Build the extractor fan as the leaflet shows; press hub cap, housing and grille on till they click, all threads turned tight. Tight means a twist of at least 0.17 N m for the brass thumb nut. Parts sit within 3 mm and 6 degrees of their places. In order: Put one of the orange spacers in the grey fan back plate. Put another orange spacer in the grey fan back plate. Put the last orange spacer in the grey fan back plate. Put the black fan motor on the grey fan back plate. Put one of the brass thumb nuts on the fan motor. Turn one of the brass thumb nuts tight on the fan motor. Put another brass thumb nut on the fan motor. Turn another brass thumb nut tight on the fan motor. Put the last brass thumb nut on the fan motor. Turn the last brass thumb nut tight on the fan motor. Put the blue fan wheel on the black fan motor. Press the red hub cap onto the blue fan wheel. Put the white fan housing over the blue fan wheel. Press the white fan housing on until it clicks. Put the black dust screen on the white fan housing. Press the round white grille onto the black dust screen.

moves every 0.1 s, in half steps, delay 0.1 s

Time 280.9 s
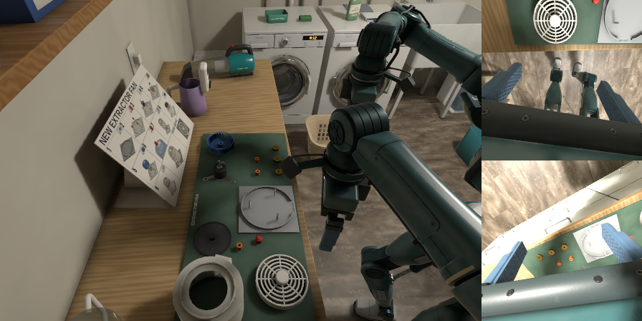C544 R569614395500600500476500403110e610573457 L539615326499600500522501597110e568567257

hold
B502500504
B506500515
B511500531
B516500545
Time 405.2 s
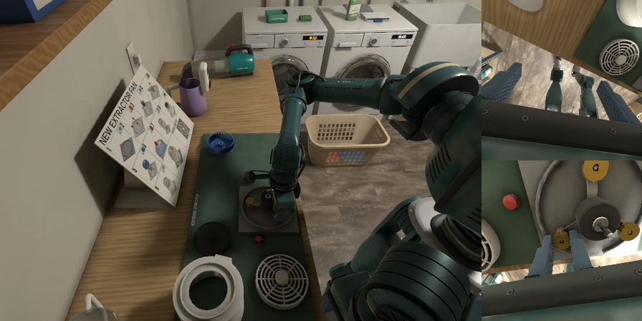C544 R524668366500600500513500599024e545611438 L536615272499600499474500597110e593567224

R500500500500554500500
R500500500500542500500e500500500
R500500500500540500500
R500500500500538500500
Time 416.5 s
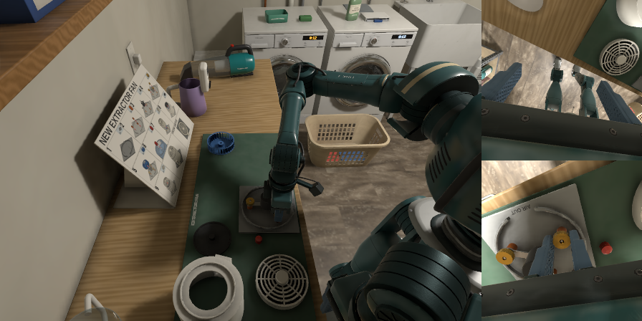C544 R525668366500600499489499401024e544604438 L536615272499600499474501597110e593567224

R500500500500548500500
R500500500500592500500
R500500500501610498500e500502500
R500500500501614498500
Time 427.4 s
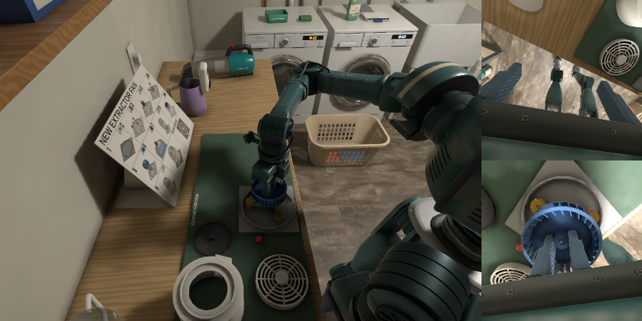C544 R518657377500600500558501581021e550607445 L536615272499600499474501597110e594567224

R500510500
R500510500
R500510500
hold
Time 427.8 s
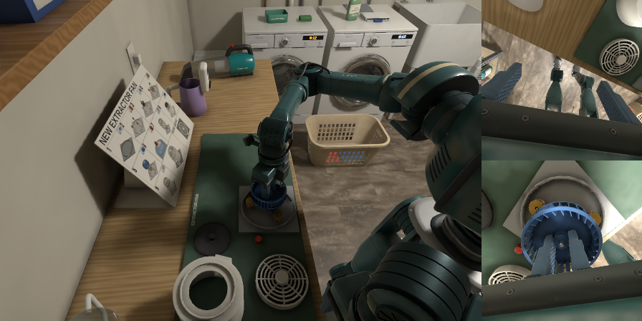C544 R518659377500600500558501581021e550608445 L536615272499600499474501597110e594567224

R500502500
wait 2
R500500500500500500510
R500500500500500500509
hold
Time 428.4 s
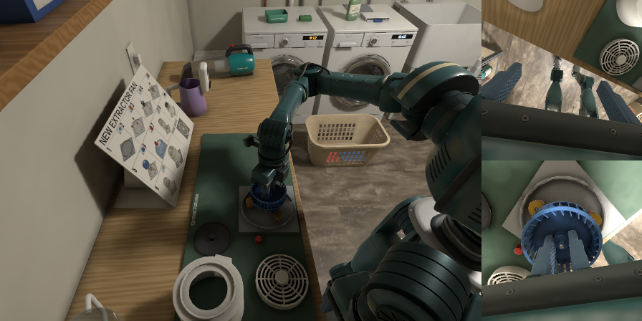C544 R518659377500600500558501581028e550608445 L536615272499600499474501597110e593567224

hold
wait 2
R502480501
R501458498500500500507
R496448489
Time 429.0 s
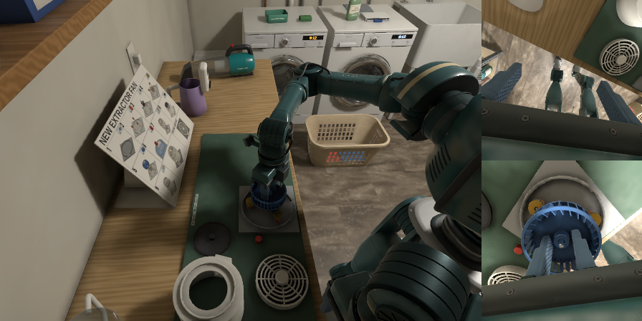C544 R518656377500600500558501581030e550606445 L536615272499600499474501597110e593567224

R493450475500506500500
R486468448501538498500
R478488425501574498500
R475510413500590500500e454508421
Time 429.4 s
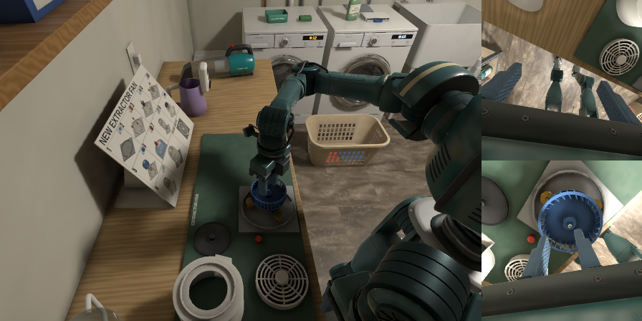C544 R516648369500600500573500568037e542606435 L536615272499600499474501597110e593567224

R477528412500588500500
R482552431500562500500
R488572453500534500500
R493574475
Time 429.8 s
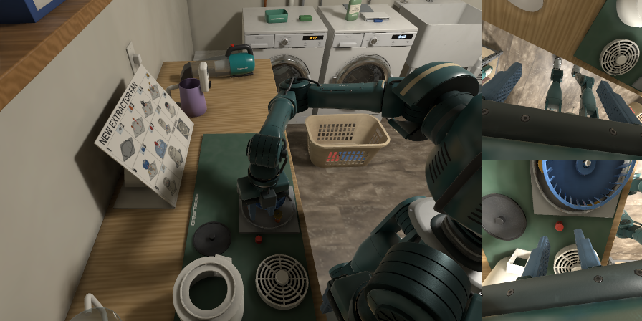C544 R511656352500600501598499520037e536611421 L536615272499600499474501597110e593567224

R499560493
R500534500497500501500
hold
hold
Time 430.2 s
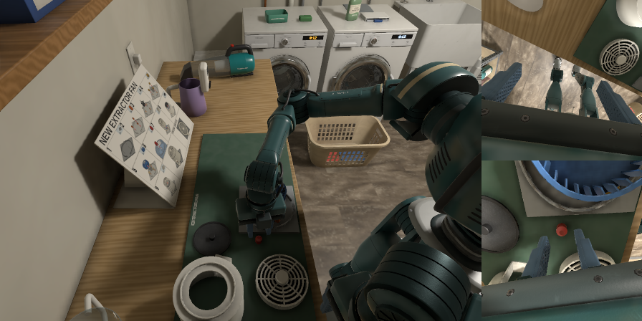C544 R510667350500600500599500517037e537615420 L536615272499600499474501597110e593567224

hold
R502518501
R502534501
R500540500
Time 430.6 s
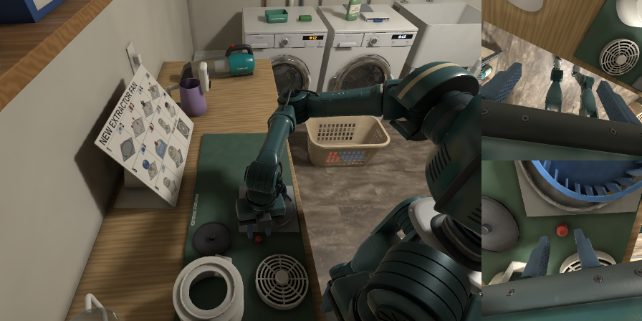C544 R511669350500600500599500517037e538616420 L536615272499600499474500597110e593567224

R499534497
R500520500
hold
hold
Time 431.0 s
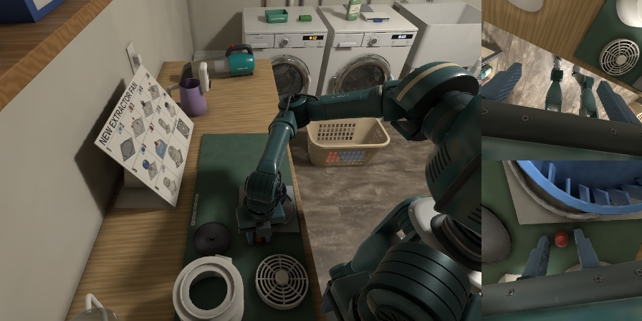C544 R511675350500600500599500517037e538618420 L536615272499600499474501597110e593567224

R500498500500500500473
hold
hold
hold
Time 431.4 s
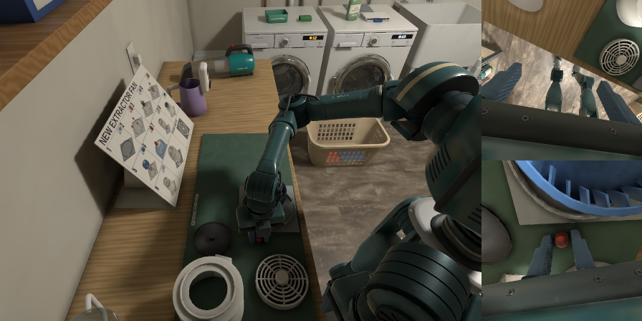C544 R511675350500600500599500517019e538618420 L536615272499600499474501597110e593567224

hold
hold
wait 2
R500476500
R500448500
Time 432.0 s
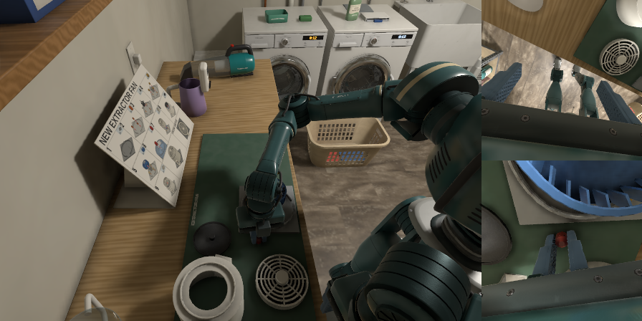C544 R511673350500600500599500517017e538617420 L536615272499600499474501597110e593567224

R502424501
R503412503
R505412518
R510422537
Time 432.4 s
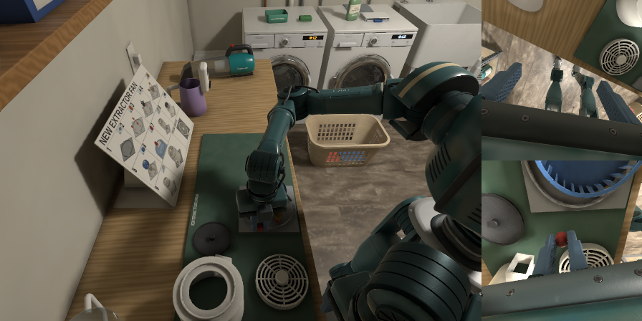C544 R511655352500600500599500517017e536610422 L536615272499600499474500597110e593567224

R517446562
R521472581
R523492588
R522506584
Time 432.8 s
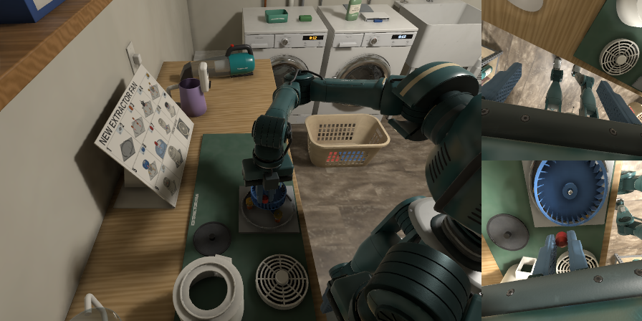C544 R515647368500600499599500517017e543606437 L536615272499600499474500597110e593567224

R518518560502500501500
R509526534
R503520514
R500508504
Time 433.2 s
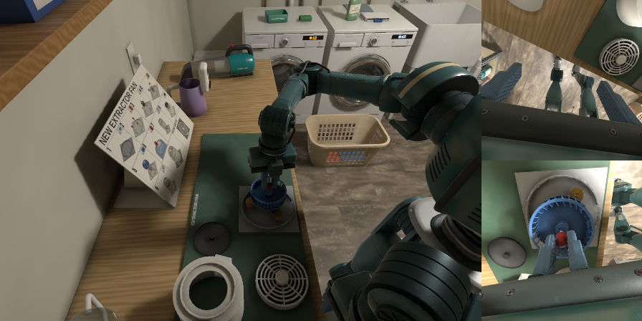C544 R518651377499600500599501517017e549606445 L536615272499600499474500597110e594567224

hold
hold
R500502500
R500506500
R499510502
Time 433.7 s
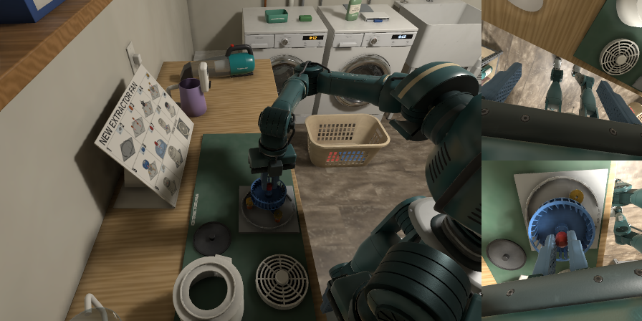C544 R518652377499600500599501517017e549607445 L536615272499600499474501597110e593567224

R499510502
R500510500
R500510500
R502512501
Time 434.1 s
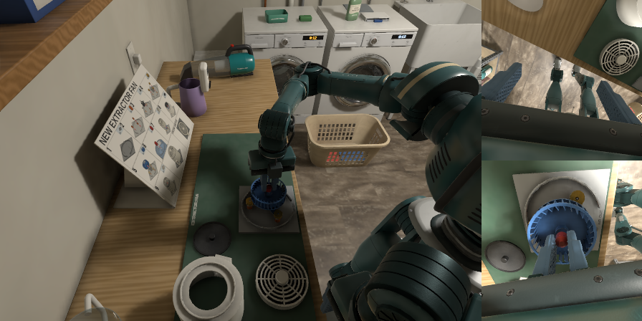C544 R518654377499600500599501517017e550607445 L536615272499600499474500597110e593567224

R501514503
R499508502
hold
hold
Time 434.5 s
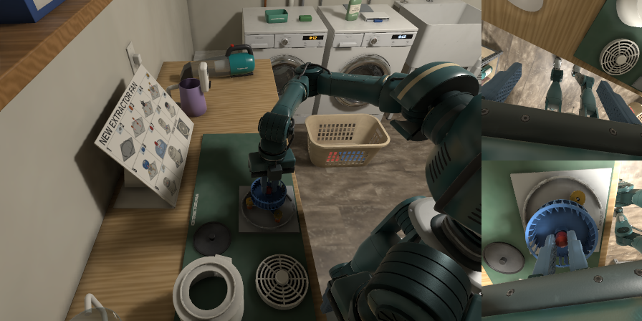C544 R518655377499600500599501517017e550608445 L536615272499600499474500597110e593567224

hold
R499508502
R499512502
R501516503
R501518503501500498500
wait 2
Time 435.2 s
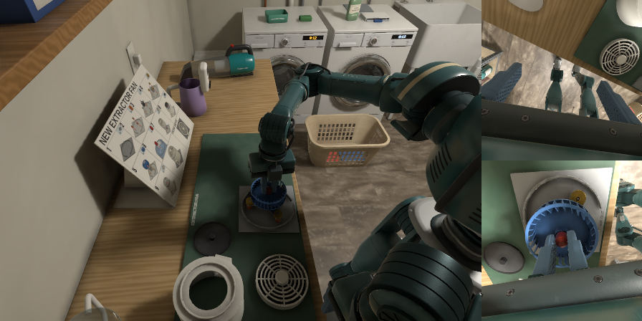C544 R518655377499600500599501517017e550608445 L536615272499600499474500597110e593567224

R501512503
R501508503
R501504503e499492502
R501500503
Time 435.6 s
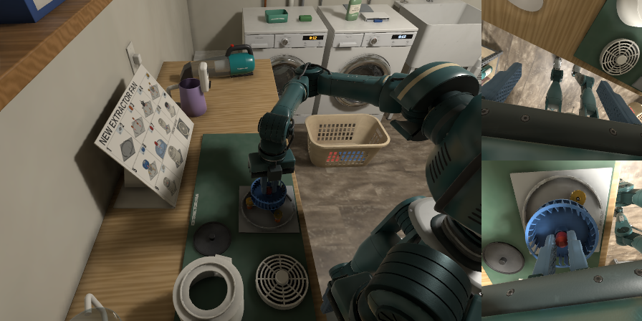C544 R518655377499600500599501517017e550607445 L536615272499600499474500597110e594567224

hold
hold
hold
R500502500500500500510
R500502500500500500509
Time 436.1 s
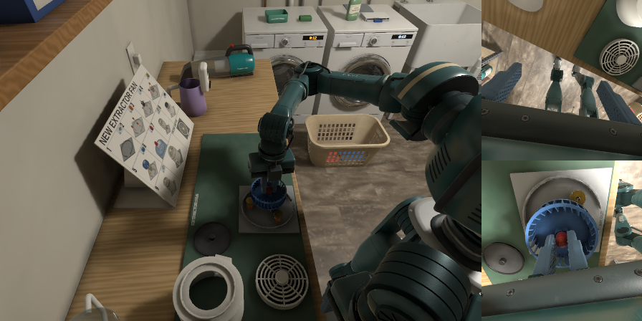C544 R518655377499600500599501517017e550607445 L536615272499600499474500597110e593567224

hold
hold
R500500500
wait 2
R500482500
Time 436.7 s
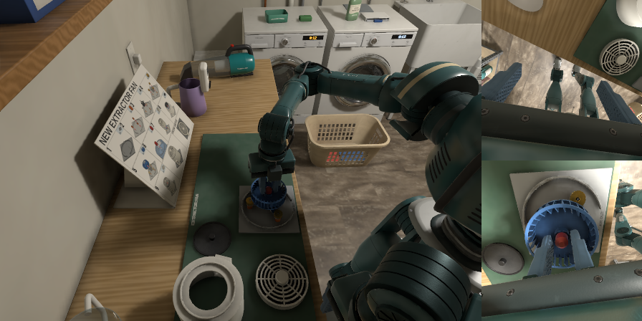C544 R518656377500600500599500517026e550607445 L536615272499600499474501597110e593567224

R499466497500498500528
R488460482500486500500
R475464463500472500500
R457472438500452500500
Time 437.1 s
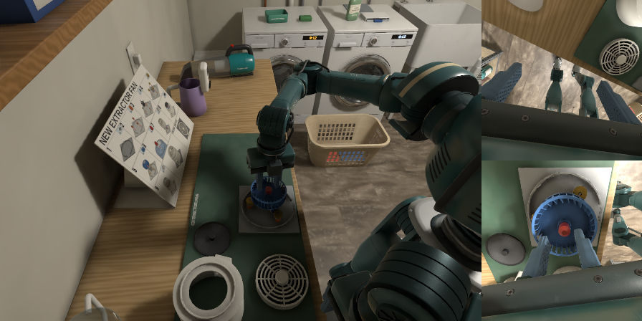C544 R515648373500600500596500528046e546605441 L536615272499600499474501597110e593567224

R444480419500434500500
R441484411502428501500
R439484410502426501500
R439484410499426502500
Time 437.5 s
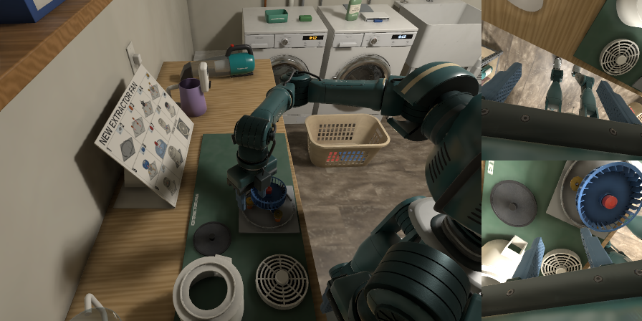C544 R502644355501600500569499572054e535603421 L536615272499600499474501597110e593567224

R437486409499426502500
R437486409499428502500
R439486410499428502500
R442488414499424502500
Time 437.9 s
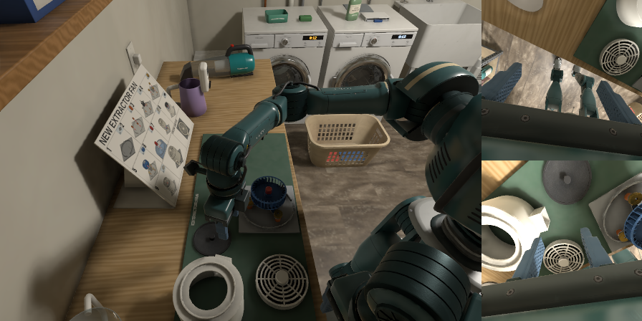C544 R489641335501600500520500598054e530598397 L536615272499600499474501597110e593567224

R447496422498426504500
R459512443498452504500
R475524467499480502500
R487518485
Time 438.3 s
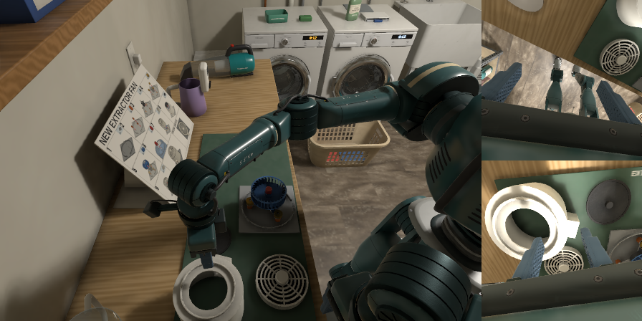C544 R480642322501600500483500599054e532595377 L536615272499600499474501597110e593567224

R495508496
hold
hold
R499518502
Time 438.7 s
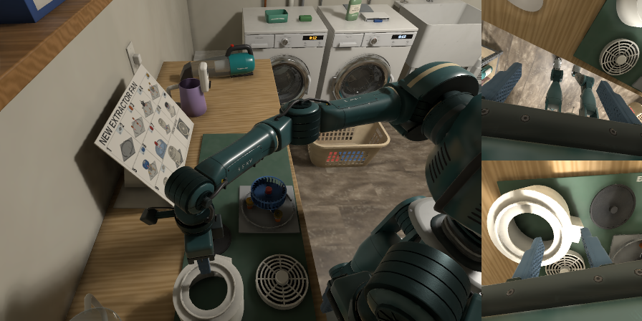C544 R480643322500600500483500599054e532595376 L536615272499600499474501597110e593567224

R499536502
R499540502
R499536502
R499532502
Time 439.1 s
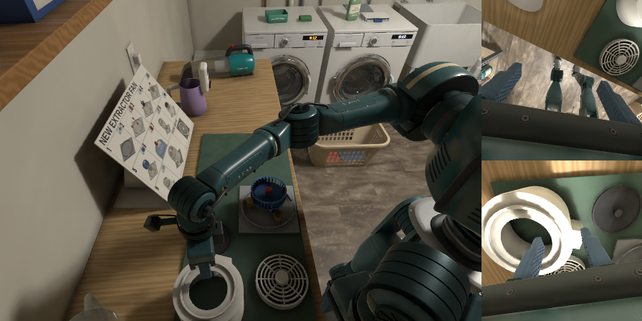C544 R480651322500600500483500599054e532599376 L536615272499600499474501597110e593567224

R499528502500500500470
R498516499
hold
hold
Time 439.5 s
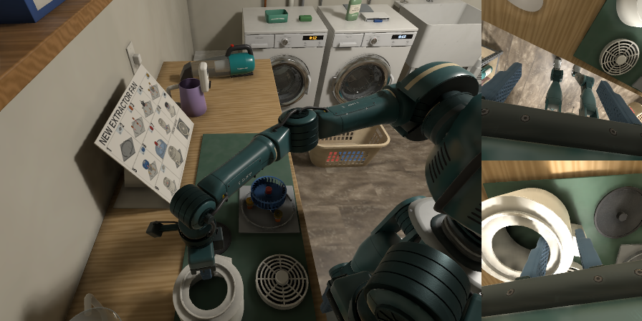C544 R479655322500600500483500599034e532601376 L536615272499600499474501597110e593567224

hold
hold
R502474501
R506446507500502500500
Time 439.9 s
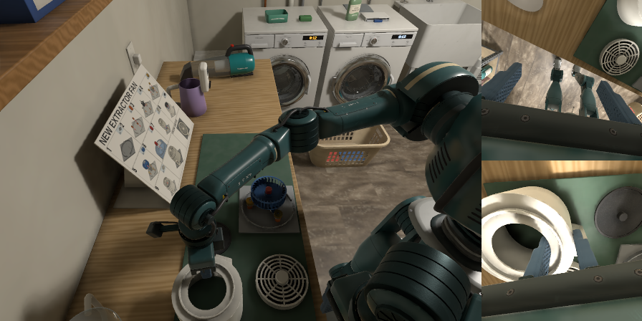C544 R480653322500600500483500599033e532600376 L536615272499600499474501597110e593567224

R519426521499512502500
R534424541500524500500
R546438559498534499500
R557458569498544499500
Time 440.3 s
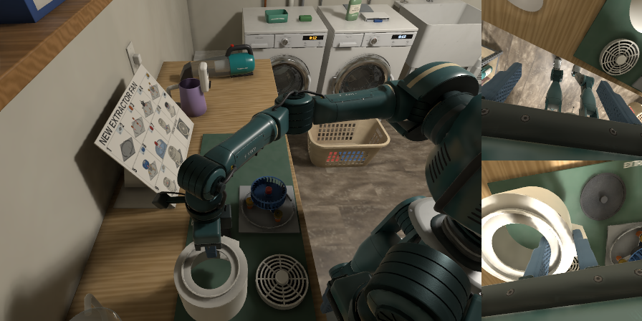C544 R486638330499600500499500600033e529595391 L536615272499600499474500597110e593567224

R561470575499548497500e502494601
R563472575499546497500e510486598
R565472576501546498500e515478596
R565472576501546498500e524470591
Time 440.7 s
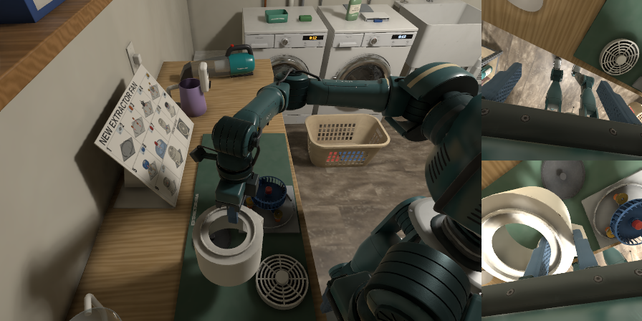C544 R500632347498600500534501594033e532593413 L536615272499600499474500597110e593567224

R563474575499546497500
R563472575499546497500
R563472575499546497500e539476580
R563474575501546498500e544472578
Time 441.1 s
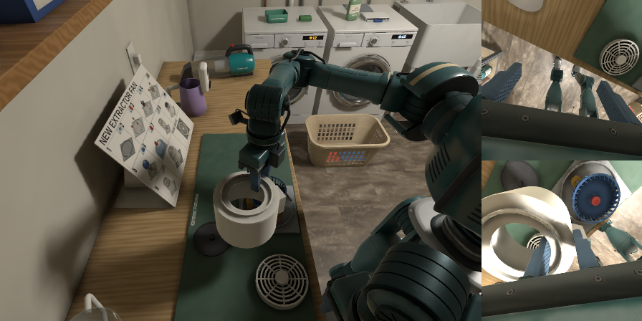C544 R514626363499600500564501576033e539588432 L536615272499600499474500597110e593567224

R564474574501548498500e550480576
R562478573498546499500
R553490564498542499500
R543508551501536498500
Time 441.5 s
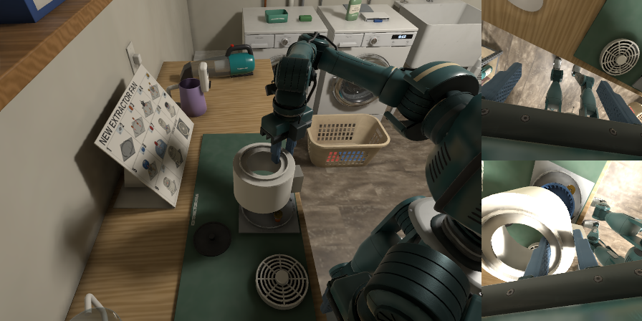C544 R527622379499600500586501550033e551586448 L536615272499600499474500597110e594567224

R528528532501520498500
R513538515
R504526506
hold
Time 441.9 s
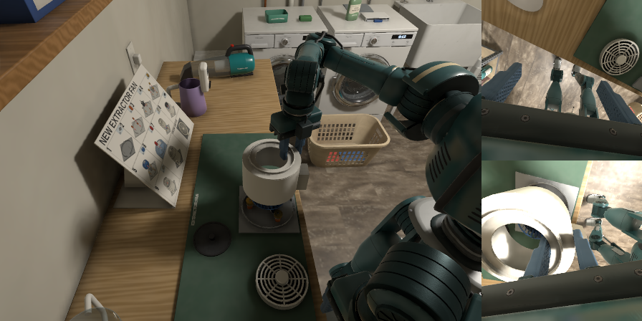C544 R531628383500600500590500543033e555589453 L536615272499600499474500597110e594567224

hold
hold
R498518499
R499540502
R499552502
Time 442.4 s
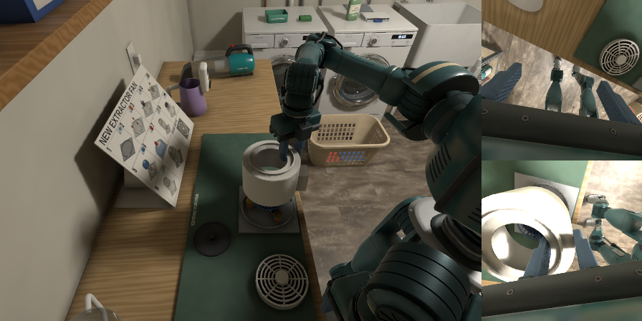C544 R531631383500600500590500543033e556590453 L536615272499600499474500597110e594567224

R500552500
R500552500
R502552501
R500548500
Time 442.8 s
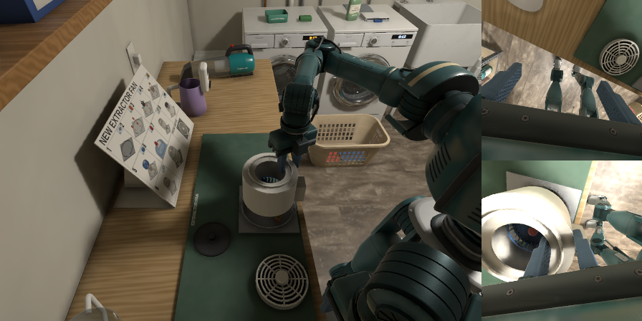C544 R531643384500600500590500543033e557594454 L536615272499600499474501597110e593567224

R500538500
R500520500
R500506500
hold
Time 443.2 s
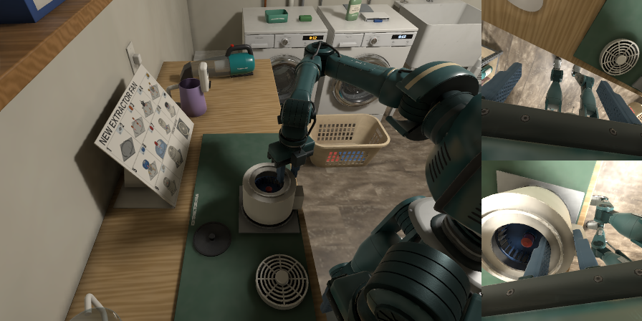C544 R531650384500600500590500543033e557596454 L536615272499600499474501597110e593567224

hold
R501498498499498502500
R501502498
R499504497
